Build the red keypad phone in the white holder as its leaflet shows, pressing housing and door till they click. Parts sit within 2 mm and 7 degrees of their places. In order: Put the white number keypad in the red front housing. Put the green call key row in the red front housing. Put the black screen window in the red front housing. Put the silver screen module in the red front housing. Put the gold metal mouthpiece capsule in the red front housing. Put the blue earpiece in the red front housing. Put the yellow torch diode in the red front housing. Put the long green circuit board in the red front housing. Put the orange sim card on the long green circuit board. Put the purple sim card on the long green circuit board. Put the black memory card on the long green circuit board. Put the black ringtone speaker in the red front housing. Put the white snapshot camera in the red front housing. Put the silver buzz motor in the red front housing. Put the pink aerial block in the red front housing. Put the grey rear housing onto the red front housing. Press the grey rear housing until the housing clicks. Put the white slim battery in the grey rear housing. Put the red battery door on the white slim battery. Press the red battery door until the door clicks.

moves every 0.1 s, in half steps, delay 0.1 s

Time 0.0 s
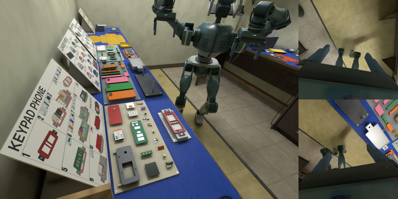C536 R526555492499600500403499525110e518521563 L630565440499600500403499525110e689523484

hold
B502501498
B506503493
B513506487
B520509480
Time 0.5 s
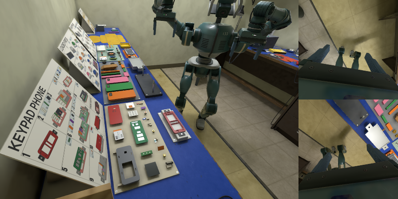C536 R525555492499600500404499526110e518521563 L628565439499600500403499526110e688523483

B527513473
B533515466
B538517460
B543519455
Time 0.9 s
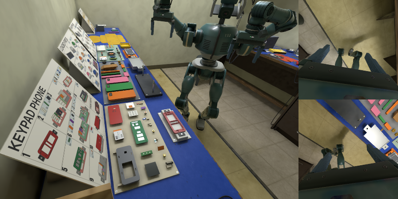C536 R521555488499600500406499535110e519522561 L619565426499600500406499534110e683523467

B548521450
B553523446
B556524442
B560526439
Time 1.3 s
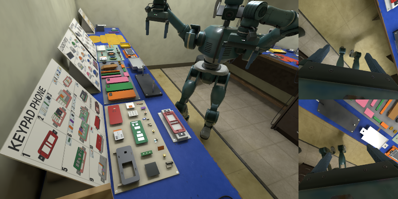C536 R512555484499600500413499549110e521522556 L599565408499600500413499549110e669523439

B563527436
B564527434
B565527432
B566527433
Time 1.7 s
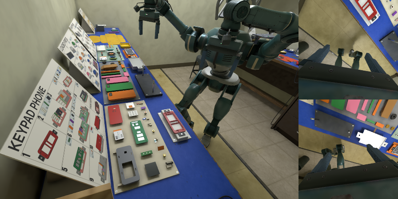C536 R499555480499600500424499565110e523522550 L570565388499600501424499565110e646523406

B566528433
B565527434
B563527435
B562526436
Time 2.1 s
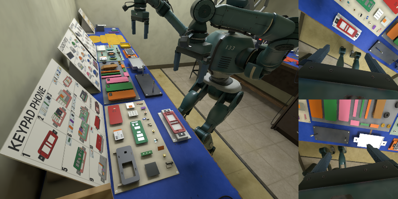C536 R488555479499600501437499578110e524522542 L541565376500600501437499577110e614523377

B558525440
B555523444
B550522449
B545520453
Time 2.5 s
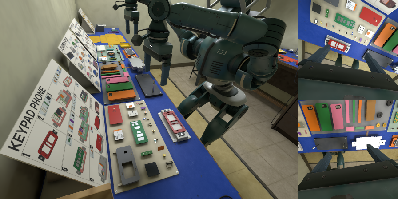C536 R475555481500600501454499589110e523522536 L506565369500600501454499589110e581523357

B540518457
B535516464
B529513470
B523511476
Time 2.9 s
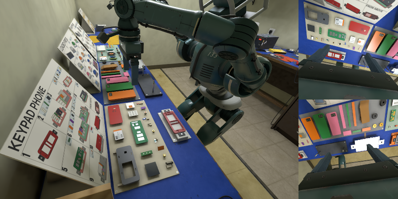C536 R468555483500600501464499593110e521522532 L486565369500600501464499593110e556523346

B516508483
B510505490
hold
hold
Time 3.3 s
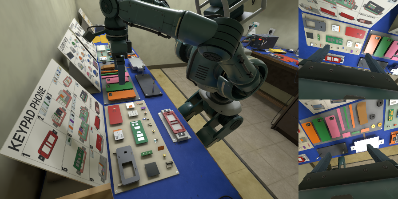C536 R464555484500600501469499595110e521521530 L476565369500600501469499595110e545523343

hold
hold
hold
L505520504500500500460
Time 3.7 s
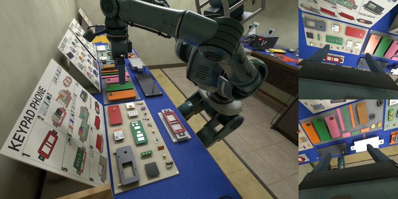C536 R464555484500600501469499595110e521521530 L476565369500600501469499595110e545523343

L511542509500500500460
L515564511500500500460
L518578515502500499460
L519586516502500499460
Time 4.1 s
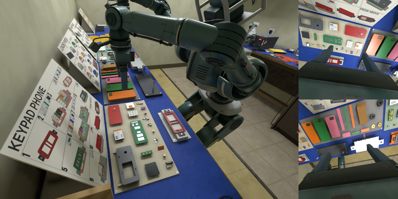C536 R464555484500600501469499595110e521521530 L479575371500600501469499595085e546525339

L519586516502500499461e500518483
L519586516
L520588518
L520592518
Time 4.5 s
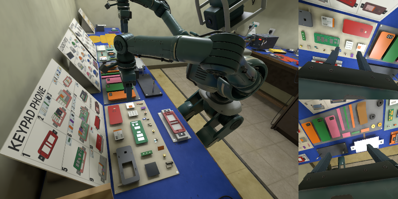C536 R464555484500600501469499595110e521522530 L483594375500600502469499595049e545530335

L519590516
L516576513e489522495
L511558509e492516499
L507532507e496508501
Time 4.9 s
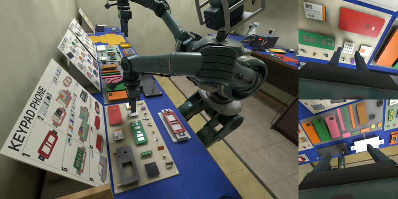C536 R464555484500600501469499595110e521521530 L487612378501600502469499595041e543536333

L501510502
hold
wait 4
L500512500500498500500
L499524498
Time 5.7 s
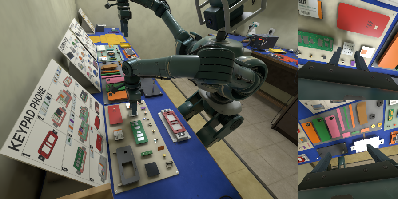C536 R464555484500600501469499595110e521522530 L487615379501600502469498595041e542537333

L500524500500498500500
L498514501
L498506501
hold
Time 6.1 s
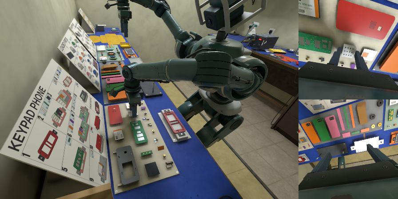C536 R464555484500600501469499595110e521521530 L487619379501600502468498595041e541539333

hold
L500500500500500500497
hold
L500500500500500500497
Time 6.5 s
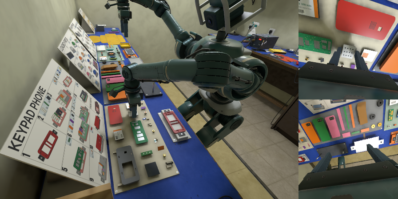C536 R464555484500600501469499595110e521521530 L487619379500600502468498595041e541539333

hold
L500500500500500500497
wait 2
L502500499500500500496
L502500499500500500509
L500500500
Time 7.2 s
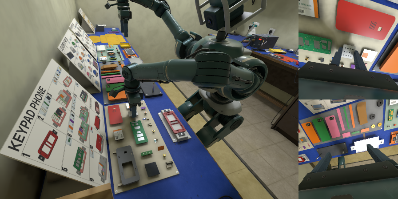C536 R464555484500600501469499595110e521522530 L487620379500600502468498595035e541539333

hold
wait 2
L500488500
L503480498
L521480492
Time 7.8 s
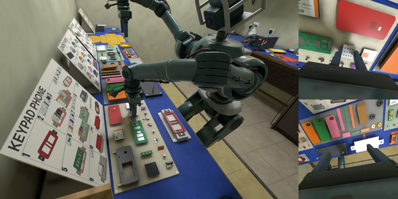C536 R464555484500600501469499595110e521522530 L487619379501600502468498595035e541539333

L544486483
L566486473
L581484465e564476452
L587486463e571478452
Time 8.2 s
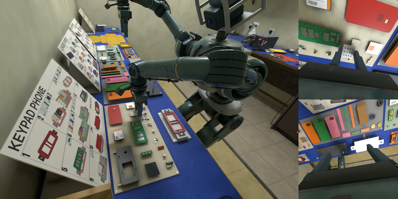C536 R464555484500600501469499595110e521522530 L496615375500600502468498595035e548536327

L588490465
L589494464
L589498464e578518447
L588502465e579530449
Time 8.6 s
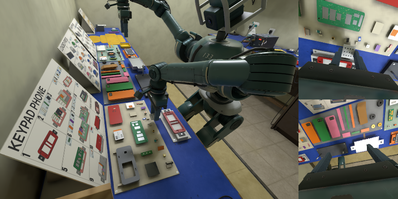C536 R464555484500600501469499595110e521522530 L515613367500600502468498595035e565533316

L586504466e583536454
L574506473e573540461
L555506478e557542470
L530508486e528528485
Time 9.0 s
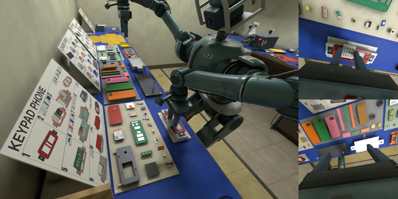C536 R464555484500600501469499595110e521522530 L533613360500600502468498595035e582541305

L511508495
L502504499
hold
hold
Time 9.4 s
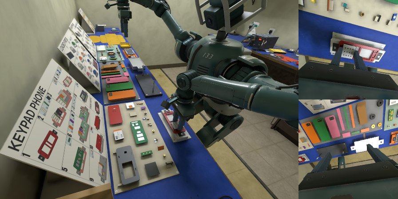C536 R464555484500600501469499595110e521521530 L537615358500600502468498595035e586544303

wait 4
L498506501
L500512503
L500510503
hold
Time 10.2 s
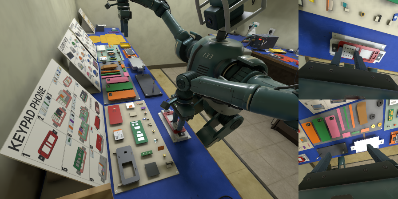C536 R464555484500600501469499595110e521521530 L537616359500600502468498595035e585545303

hold
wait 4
L500500500500500500510
L500500500500500500505
hold
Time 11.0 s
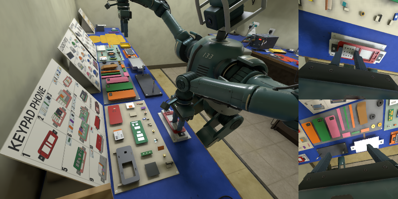C536 R464555484500600501469499595110e521521530 L537616359500600502468498595038e585545303

hold
hold
hold
L500490500
L499482498500498500500
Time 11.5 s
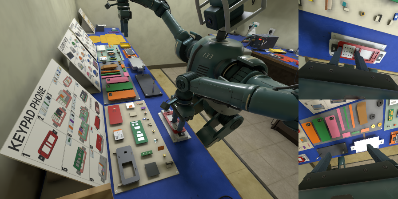C536 R464555484500600501469499595110e521521530 L537616359500600502468498595040e585545303

L489482488500484500500
L477488475500466500507
L463492462500450500500
L458492454500438500500e500494503
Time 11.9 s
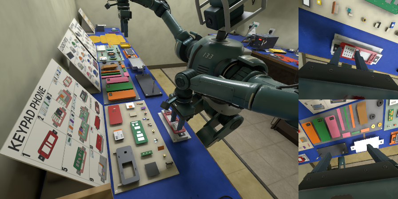C536 R464555484500600501469499595110e521521530 L534613356500600502456498590041e586544303

L455492451498434501500e497496502
L453494450498434501500e492510499
L453498450500434500500e489514498
L453500450500432500500e488502501
